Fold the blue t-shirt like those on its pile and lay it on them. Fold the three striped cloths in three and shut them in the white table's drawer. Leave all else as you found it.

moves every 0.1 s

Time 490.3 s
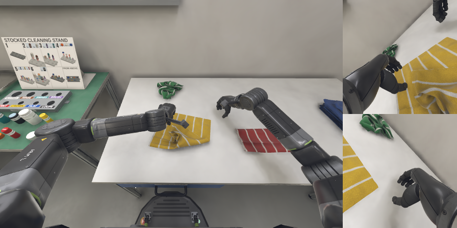C550 R569630364499600502483498599044t515517625i521576625m504576626r488577622l473579609e612596272 L498629351506597523475524406046t515484625i521422625m504423625r488422622l472420609e411587299 E500547

R489501494500506500500 L495502508497500501500
R483502490500508499500 L492503514495500501500t500499500
R479503487500510499500 L489505518494499501500
R477504486500511500500e491509503 L488506519493499502500e501490505
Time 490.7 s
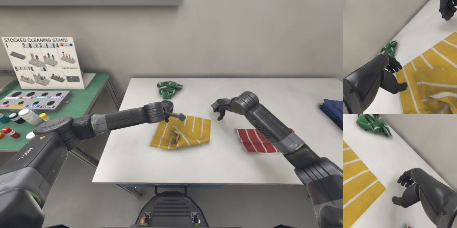C550 R562632359500600502496498600044t515517625i521576625m504576626r488577622l473579609e610599272 L495631358504599515475516404044t515483624i521424625m504423625r488423622l472422609e411586300 E500547

R477504487500511500500 L488506519493500502500e502490506
R478503487500511500500 L489505519493500502500e503492505
R477505486500511500500 L489505519494499501500e505494504
R480505489500510500500 L490506516495499501500
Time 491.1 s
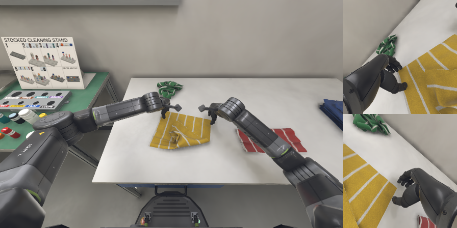C550 R554634355500600502510498599044t515517625i521576625m504576626r488577622l473579609e604604273 L491634365501600506476506403044t515482625i521424625m504423625r488423622l472422609e413582302 E500547

R484506491500507500500 L492508513495500501500
R491508494500504500500 L495509507
R497509497 L498509502
R500510499 L500510499
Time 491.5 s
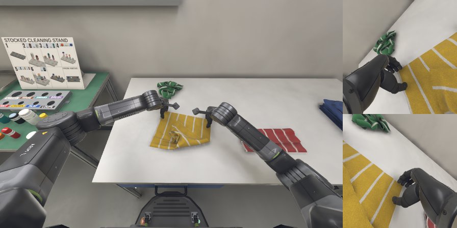C550 R549638352500600502518498598044t515517625i521576625m504576626r488577622l473579609e601607273 L489639368500600501475501403044t515482625i521424625m504423625r488423622l472422609e415582303 E500547

R500510499 L500510499
R500509499 L500509498
R499505499 L499506499
R499505499 L499506499t501500500
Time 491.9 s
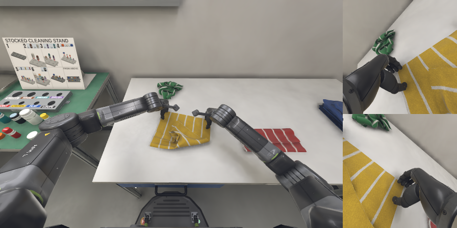C550 R550641353500600502518498598044t515517625i521576625m504576626r488577622l473579609e601608273 L489641369501600502475502403043t514482624i521424625m504423625r488423622l472422609e415584303 E500547

R500505500
Rt501500500
hold
R500505499500500499500t501503500i500497500m500497500r500497500l500498500 Lt501498500i500503500m500503500r500503500l500503500
Rt501505500i500495500m500495500r500495500l500496500 Lt501496500i500505500m500505500r500505500l500505500
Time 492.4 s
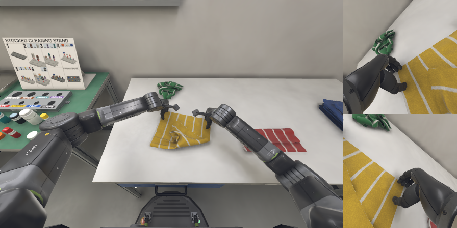C550 R550641353500600502518498598043t515517624i521575625m504575626r488576622l473578609e600608273 L489641369500600501475501403043t514482624i521425625m504424625r488424622l472422609e416584303 E500547

Ri500495500m500495500r500495500l500496500 Lr500505500l501505500
Ri500495500m500495500r500495500l500496500 Lt501496500i500505500m500505500r500505500l501505500
Rt500505500i500495500m500495500r500495500l500496500 Lt501496500i500505500m500505500r500505500l500505500
Ri500495500m500495500r500495500l500495500 Li500505500m500505500r500505500l500505500
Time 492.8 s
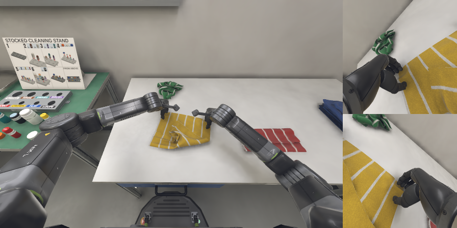C550 R549641353500600502518498598035t514519624i521569625m504569625r488569622l472573609e600608273 L489641369500600501475502403034t514480624i521431625m504431625r488430622l473429609e416584303 E500547

Rt501505500i500495500m500495500r500494500l500495500 Lt501496500i500505500m500505500r500505500l500505500
Rt501505500i500495500m500495500r500495500l500495500 Lt501496500i500505500m500505500r500505500l500505500
Rt501506500i500495500m500495500r500494500l500495500 Lt501495500i500505500m500505500r500505500l500505500
Rt501506500i500495500m500495500r500494500l500495500 Lt501495500i500505500m500505500r500505500l500505500
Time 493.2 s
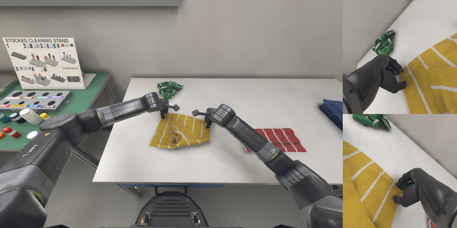C550 R549641353500600502518498598026t514522625i521562625m504562625r488562622l472566609e600608273 L489641369501600502475502403026t514478624i521437625m504437625r488437622l472436609e416584303 E500547

Rt501506500i500495500m500495500r500494500l500494500 Lt501495500i500505500m500505500r500505500l500505500
Rt500507500i500495500m500495500r500494500l500494500 Lt501495500i500505500m500505500r500505500l500505500
Rt500507500i500494500m500495500r500494500l500494500 Lt501494500i500505500m500505500r500505500l500505500
Rt500508500i500494500m500495500r500494500l500494500 Lt500494500i500506500m500505500r500505500l500505500
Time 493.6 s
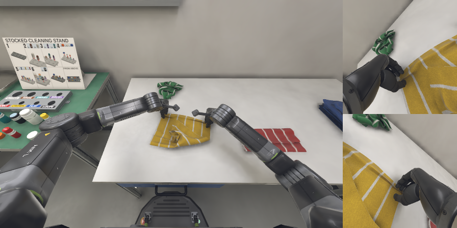C550 R549641353500600502518498598014t514527625i521556626m504556626r488554622l472559610e600608273 L489641369501600502475502403016t515474624i521443626m504444625r488443622l472442609e415584303 E500547

Rt501508500i500494500m500495500r500494500l500494500 Lt500494500i500506500m500505500r500505500l500505500
Rt501508500i500494499m500495500r500495499l501494500 Lt500493500i500506499m500505500r500505500l500505500
Rt501502499i500494498m500494499l501494500 Lt501493500i500506499m500505500r500505500l501506500
Rt501507498m500499499 Lt501497500i500505499m500506500r500505500
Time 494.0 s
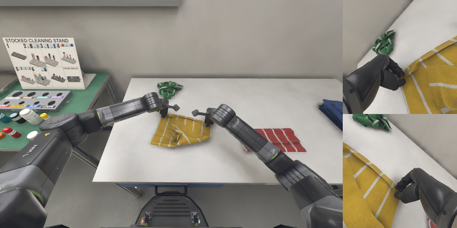C550 R549640353500600502518498598004t514531625i522550625m504551626r488548621l472551610e600608273 L489641369501600502475502403006t514470625i521450625m504449626r488450622l472449610e415584303 E500547

Rt501512497i499495498m500498498r500499500 Lt501493498i500501499m501502499
Rt501514497i499494498m500498498 Lt501488497i500504499m501502499
Rt501513497 Lt501487497i500503499m500502499
Lm500502499
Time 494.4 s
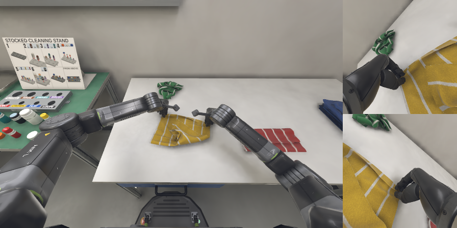C550 R549641353500600502518498598002t515533625i522549625m504551625r488547621l473549610e600608273 L489641369501600502475502403000t515466624i521452625m504452625r488453622l473452609e415584303 E500547

hold
Lt501489497i499505498m500502499
hold
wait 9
R501499499 L499500499
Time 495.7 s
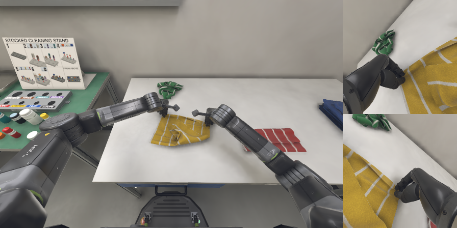C550 R549641353500600503518497598000t516535625i522549625m504551625r488547621l473549610e600608273 L489641369501600502475502403000t515465624i521451625m504452625r488453622l473452609e415584303 E500547

R501493498499499500500 L499493497
R502482497499498500500 L500483495500501501500
R502473495499498500500m500497499 L501474493500502500500
R502470494500498500500 L501470491499503500500e494484504
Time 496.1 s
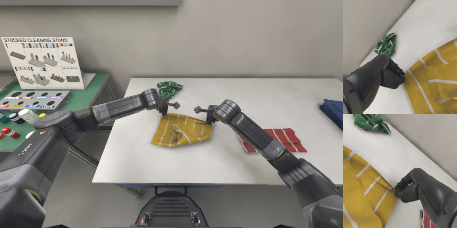C550 R550633351500600501515499599000t516536624i522549625m504550625r488547621l473549610e602606273 L489633366500600501474501404000t515465624i521451625m504452625r488453622l473452609e414582302 E500547

R502470493500497500500t500510497 L501469492e495483505
R503470493499497500500 L502470491499502500500e496485504
R504468492499496500500 L504468488499503500500e496486503
R506464488499494500500 L506464483500503500500e497484503
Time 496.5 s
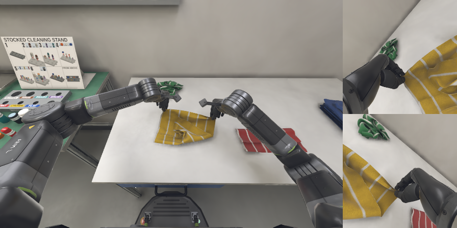C550 R552619347500600500510500600000t516536624i522549625m504550625r488547621l473549610e605601275 L491620361500600500470500405000t515465624i521451625m504452625r488453622l473452609e411574304 E500547

R509461484500492500500 L508462478500503500500
R510460483500492500500 L508460476500503500500
R510461483500492500500 L509461475499503500500
R510461484500491500500 L509461476499503500500
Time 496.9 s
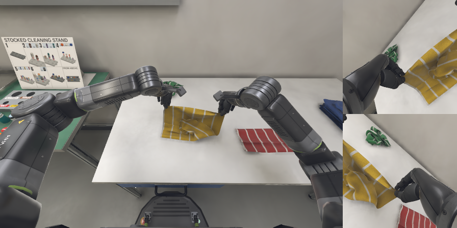C550 R556603341500600501498499600000t516536624i522549625m504549625r488547621l473549610e611594275 L495603352500600500466500406000t515465624i521451625m504452625r488453622l473452609e410568306 E500547

R509461484499491500500 L509461477
R509461483499492500500 L508460477500502500500e505477505
R509460482500492500500e517472498 L508461475500503500500
R508462480500492500500e520467495 L508462473500503500500
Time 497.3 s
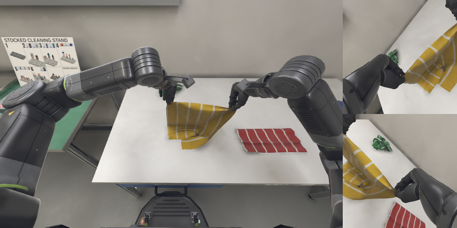C550 R560586334500600501485499599000t516536624i522549625m504549625r488547621l473549610e617585275 L498587342500600500463500407000t515465624i521451625m504452625r488453622l473452609e412559307 E500547

R508463479500493500500e519466493 L508463472500503501500
R508463478499494500500e517468492 L507463472500503500500
R508463478499494500500e515469491 L507464472499503500500
R507463477500493500500e513470489 L507463471499503500500
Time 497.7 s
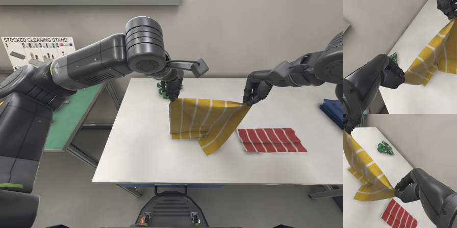C550 R564571325500600500476500597000t516536624i522549625m504549625r488547621l473549610e625570271 L502571330500600500459500409000t515465624i521451625m504452625r488453622l473452609e416550309 E500547

R507464477500493500500e512471487 L507463471500503500500
R507463477500493500500e509472489 L507463471500503500500
R507464478499494500500e508475490 L506465472499503500500e510468498
R506466480499494500500e506477491 L505467474e507464494
